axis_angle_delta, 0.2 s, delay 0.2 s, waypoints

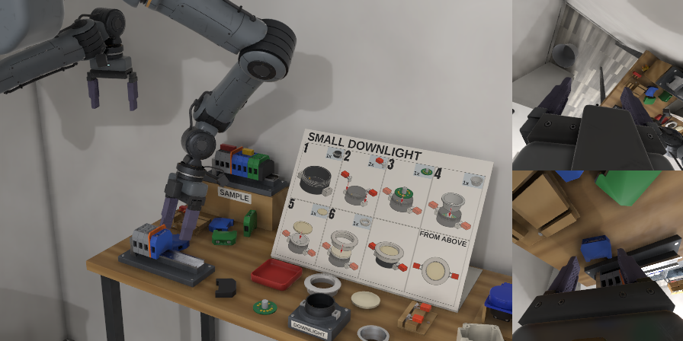R 230 -287 43, -28 21 -94, -61 -80 0, 70. L 460 -54 268, 0 0 -100, 0 -100 0, 94. Base. Camera -1054 -744 707, 91 19 -36, 20 -98 0

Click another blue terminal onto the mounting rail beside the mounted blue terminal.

right position: -0.1 0.1 -1.3; rotation: -0.50 -0.52 -0.69 0.2
left position: 0.0 0.0 0.0
base: 0.0 0.0 0.0
